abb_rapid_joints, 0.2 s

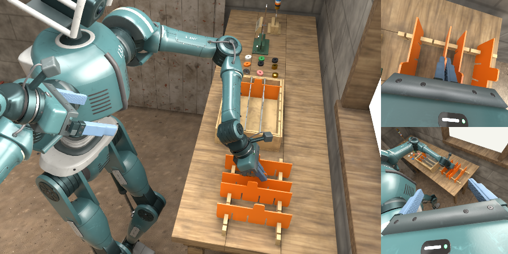R joints 57 78 7 123 -45 91 -1, 273 -244 541, 36 73 -58, 90 -43 1, 110. L joints 76 31 -102 96 -140 72 95, 551 145 87, 54 14 -83, 26 -97 0, 3. Torso joints 450. Base. Camera 694 -680 1031, -32 67 -67, 90 44 0
T_ROB_R: MoveAbsJ [57.4,78.0,7.5,123.1,-45.0,90.5,-1.5], vmax, fine, tool0;
T_ROB_R: g_MoveTo 110.0;
T_ROB_L: MoveAbsJ [76.0,31.2,-102.0,96.2,-140.3,71.9,94.6], vmax, fine, tool0;
T_ROB_L: g_MoveTo 3.0;
Set_torso [450.3];
Set_base [0.0,0.0,0.0];

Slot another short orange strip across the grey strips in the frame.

T_ROB_R: MoveAbsJ [57.3,78.0,7.6,123.1,-45.0,90.5,-1.4], vmax, fine, tool0;
T_ROB_L: MoveAbsJ [79.0,32.5,-100.0,99.3,-137.3,75.1,93.0], vmax, fine, tool0;
T_ROB_L: g_MoveTo 0.0;
Set_base [-0.2,0.1,0.0];
